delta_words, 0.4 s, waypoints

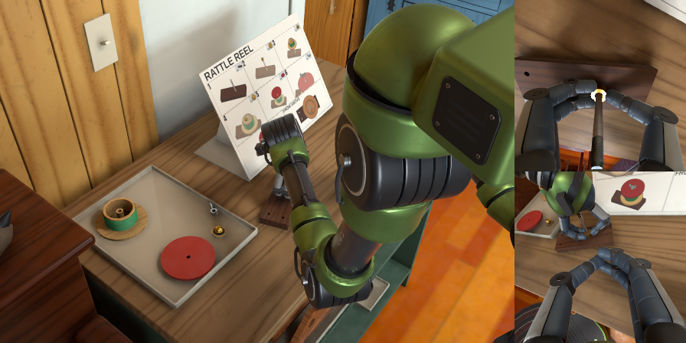R 218 837 963, -80 57 19, 31 13 94, 0, tips 0 -3 145, 12 5 147, -12 5 146. L 80 921 962, -1 100 0, 36 1 93, 10, tips 0 15 129, 12 -13 130, -12 -13 130. Base. Camera 941, 0 67 75, 100 0 0

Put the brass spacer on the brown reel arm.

R right 0t500501499i500498500m500498500 L up 9 close 1t500500500 B500500500
